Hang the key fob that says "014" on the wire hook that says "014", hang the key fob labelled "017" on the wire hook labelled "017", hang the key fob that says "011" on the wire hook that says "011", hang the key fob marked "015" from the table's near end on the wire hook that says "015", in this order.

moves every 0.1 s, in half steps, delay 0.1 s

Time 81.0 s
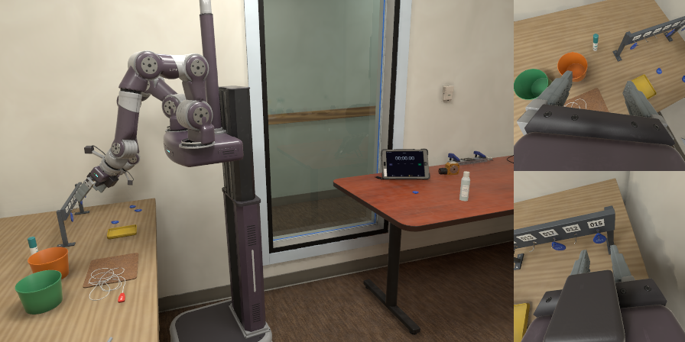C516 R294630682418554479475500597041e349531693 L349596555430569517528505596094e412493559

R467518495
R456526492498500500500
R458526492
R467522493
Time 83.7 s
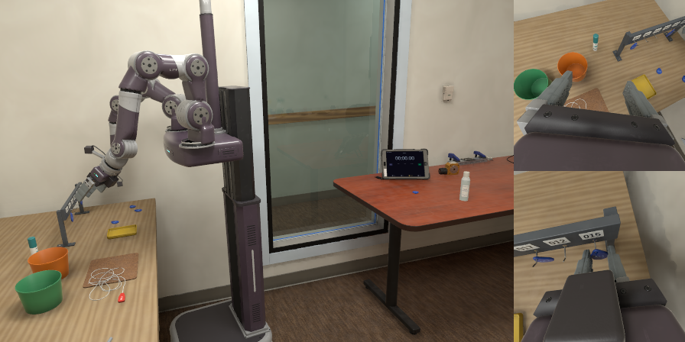C516 R284638681434573483475500597031e342530687 L349597555430569517528505596094e412493559

R517494504509500462500
R517492504509500464500
R517488504510500470500
R519484505507500479500
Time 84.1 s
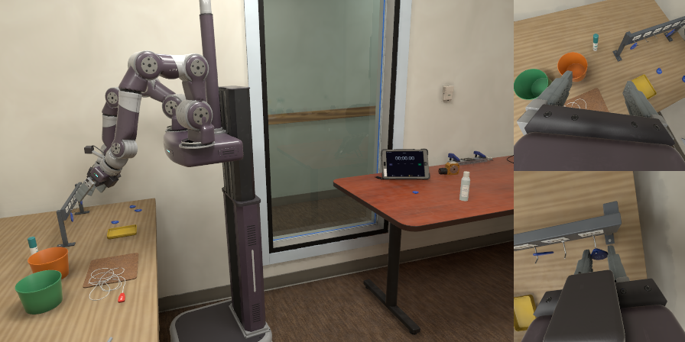C516 R287637681454588488475500597031e339522684 L349597555430569517528505596094e412493559

R525476504502500488500
R532472495500500498500
R533478461497500510500
R531490423493500521500
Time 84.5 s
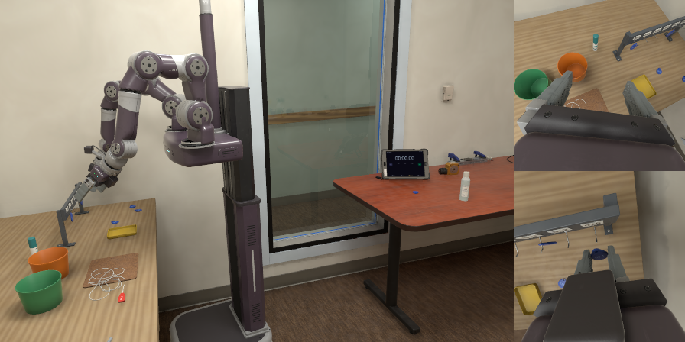C516 R292632679456589489475500597031e342516682 L349596555430569517528505596094e412493559

R528496403494500527500
R528498399494498527500
R530498399495498521500
R528498399496500513500
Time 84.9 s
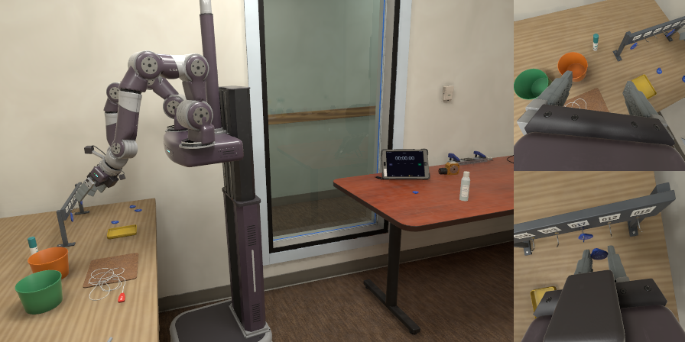C516 R299632657441579485475499597031e348519668 L349597554430569517528505596094e412493559

R528498399500500500500
R528498399503498490500
R528498397505498479500
R526498401506500475500
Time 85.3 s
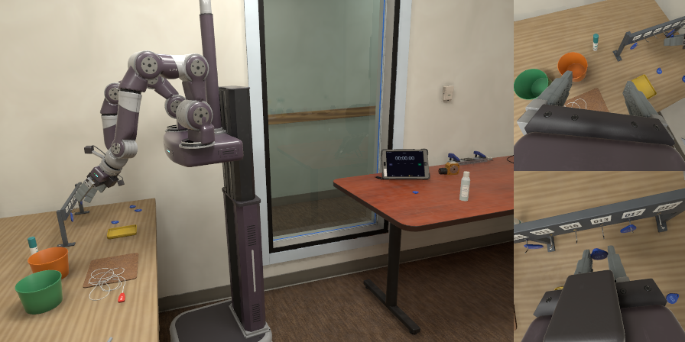C516 R305632635446583487475499597031e351517649 L349597555430569517528505596094e412493559

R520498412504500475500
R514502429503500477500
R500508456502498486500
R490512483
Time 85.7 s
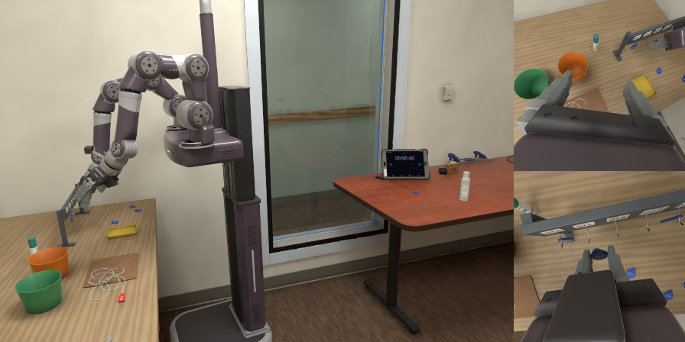C516 R308633620459591490475499597031e352515638 L349597554430569517528505596094e412493559

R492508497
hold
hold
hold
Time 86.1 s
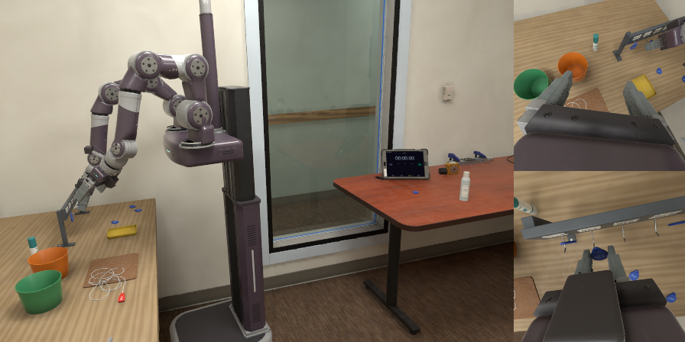C516 R307634619459591489474500597031e351517638 L349597555430569517528505596094e412493559

hold
hold
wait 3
R504498499500502500500
R505498495
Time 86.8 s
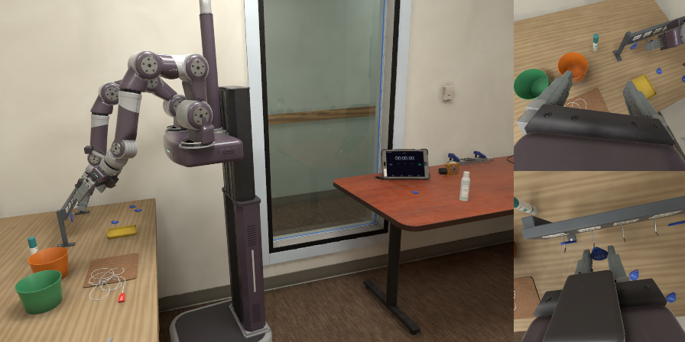C516 R307634619459591490474500597031e351517637 L349597554430569517528505596094e412493559

R503500495
R498504498498500500500
R496504501
R496504501
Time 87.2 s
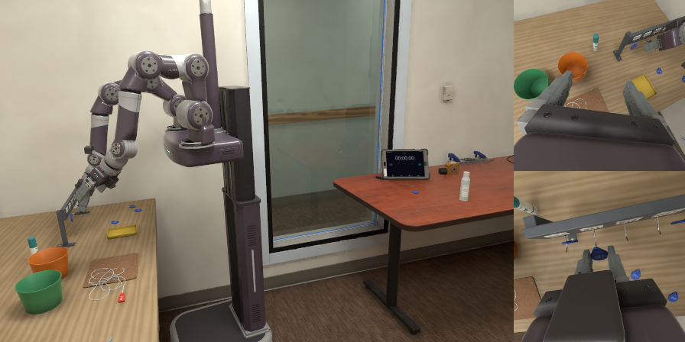C516 R306635618459591489475500597031e351518637 L349597554430569517528505596094e412493559

R494506501499500504500
R492506499499500508500
R494504499498500512500
R494504499495500519500
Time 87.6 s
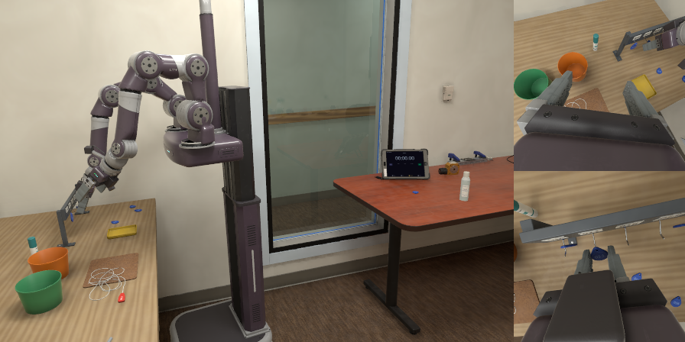C516 R305637618456589489475500597031e351520637 L349597554430569517528505596094e412493559

R494502499493500523500
R496502499493500523500
R492502497494500529500
R487502496491500536500
